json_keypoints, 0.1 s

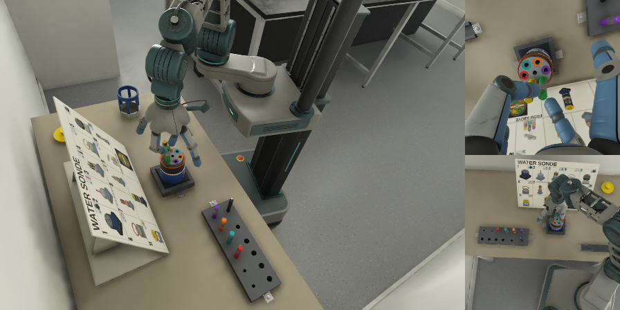R 428 256 188, 0 -1 -100, 74 68 -1, 15, tips 0 -16 155, 98 0 155, 0 17 157, -97 0 156. Camera 525 795 819, -32 -57 -76, -94 31 16
{"arm": {"points": [428.2, 256.8, 308.1, 415.1, 244.3, 188.2, 440.7, 267.9, 188.0], "thumb": [0.0, -16.4, 155.4], "index": [97.9, 0.0, 155.4], "middle": [0.0, 17.4, 156.7], "ring": [-96.9, 0.0, 155.9]}}

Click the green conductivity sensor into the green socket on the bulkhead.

{"arm": {"points": [420.1, 268.1, 338.0, 405.4, 254.1, 218.1, 434.3, 280.7, 217.9], "thumb": [0.0, -18.3, 155.6], "index": [105.9, 0.0, 151.4], "middle": [0.0, 20.4, 156.7], "ring": [-104.9, 0.0, 151.9]}}
